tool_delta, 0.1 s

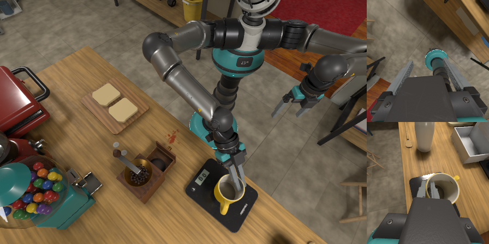R 196 616 129, 36 72 -60, -85 -1 -52, 10. L 392 587 371, 0 100 0, -100 0 -4, 80. Camera 746, 3 87 49, 100 -3 0

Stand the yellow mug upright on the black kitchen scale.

R493499518500501498490 L499500499
